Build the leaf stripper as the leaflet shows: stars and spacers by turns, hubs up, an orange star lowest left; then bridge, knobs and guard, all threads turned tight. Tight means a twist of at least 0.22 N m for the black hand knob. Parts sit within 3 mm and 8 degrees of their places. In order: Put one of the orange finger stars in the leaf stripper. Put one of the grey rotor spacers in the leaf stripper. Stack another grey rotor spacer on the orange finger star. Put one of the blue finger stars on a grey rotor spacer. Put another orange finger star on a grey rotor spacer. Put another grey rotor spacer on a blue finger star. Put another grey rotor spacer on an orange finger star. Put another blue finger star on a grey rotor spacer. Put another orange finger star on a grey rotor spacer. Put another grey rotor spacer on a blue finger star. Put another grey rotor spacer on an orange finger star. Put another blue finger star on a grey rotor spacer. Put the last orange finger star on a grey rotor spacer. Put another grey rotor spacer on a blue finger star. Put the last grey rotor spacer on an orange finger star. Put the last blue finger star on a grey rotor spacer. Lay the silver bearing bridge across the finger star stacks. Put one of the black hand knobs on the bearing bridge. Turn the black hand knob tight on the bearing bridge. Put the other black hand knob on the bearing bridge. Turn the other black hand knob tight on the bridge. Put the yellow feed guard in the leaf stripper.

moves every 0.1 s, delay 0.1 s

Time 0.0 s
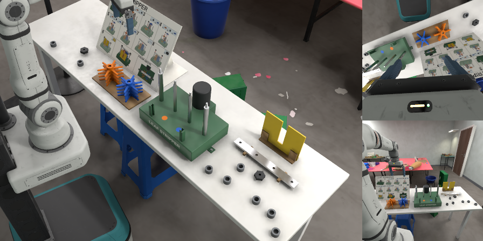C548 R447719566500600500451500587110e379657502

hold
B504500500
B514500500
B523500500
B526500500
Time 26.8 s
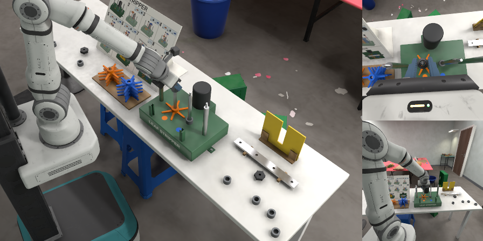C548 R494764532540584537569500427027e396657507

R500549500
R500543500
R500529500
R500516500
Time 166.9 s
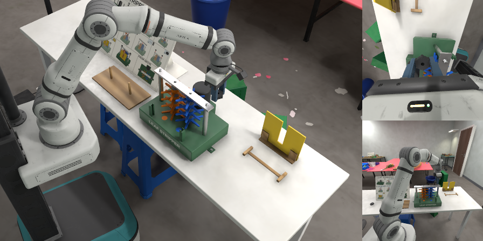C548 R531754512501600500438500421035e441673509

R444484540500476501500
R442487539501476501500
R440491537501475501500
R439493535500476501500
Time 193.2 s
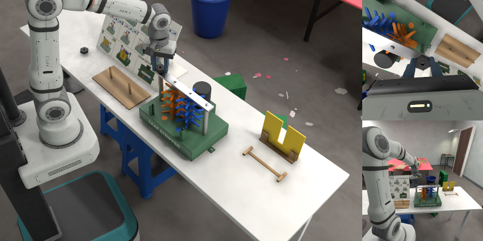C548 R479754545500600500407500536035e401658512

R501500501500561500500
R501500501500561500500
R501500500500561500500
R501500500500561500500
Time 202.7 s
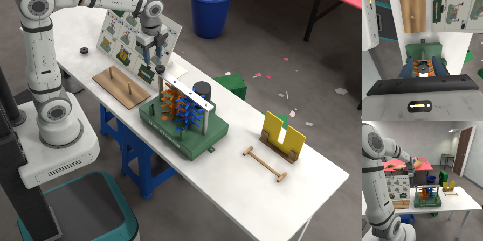C548 R471747553500600500564500577048e395657511

R468511531500459500500
R471513529500459501500
R472513528500458501500
R474514527500458501500
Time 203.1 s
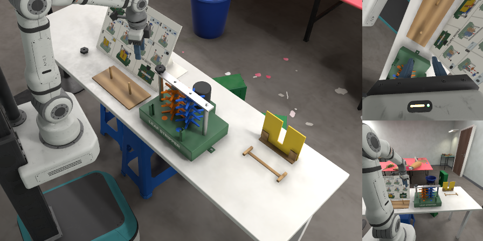C548 R458752566500600499510501600048e392657511

R475514525501458501500
R476514524501458501500
R476513524501458500500
R476513524500458500500
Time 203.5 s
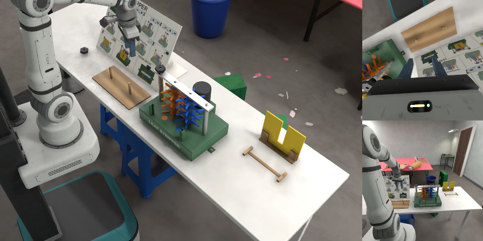C548 R448758576500600500451500587048e393657514

R476513523500458500500
R477514523500459501500
R477514522500459501506
R478514522500458500500
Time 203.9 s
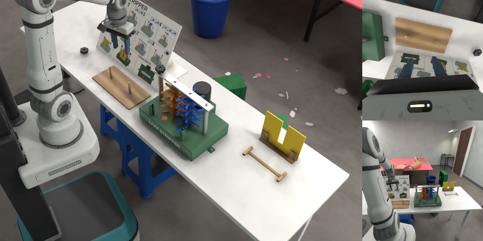C548 R438763586500600499411500545048e394658518

R478514522501458500500
R477514523501458501500
R477515523500458501500
R477515523500458500500
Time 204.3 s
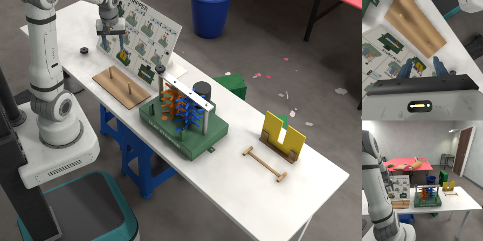C548 R428769595500600500401500486054e395659524

R477515523500458500500
R476515524501458500500
R476516525501458501500
R475517525500458501500
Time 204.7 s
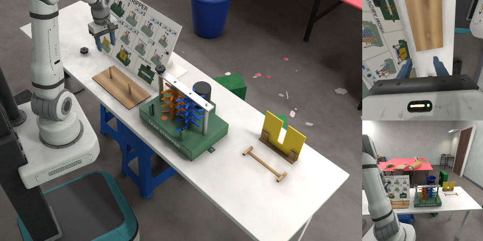C548 R419776605501600500426500432054e395661533

R474518525500458500500
R473518527500458500500
R472519527500459500500
R470521530500459501500
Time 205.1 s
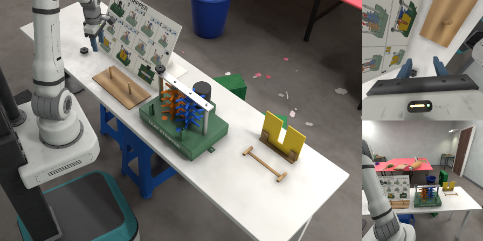C548 R408783616501600500478500402054e394664544

R468522532500458501500
R465524534501460501500
R465524534501463500500
R470520529500472500500
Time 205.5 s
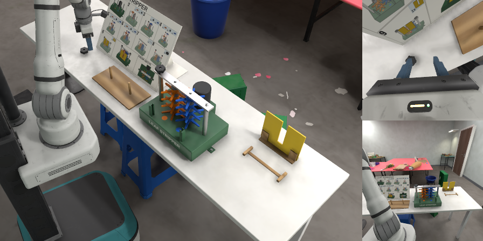C548 R394793629500600500535500406054e390671558

R478515521500481500500
R489508511501491501500
hold
hold
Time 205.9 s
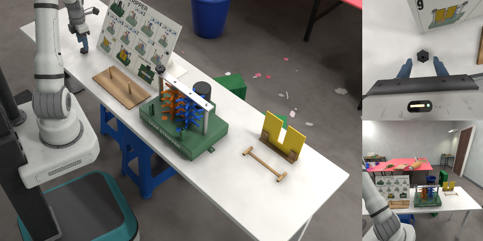C548 R386798636500600500556500417054e386677567

hold
R500508499500501500500
R499516498500502500500
R499521498
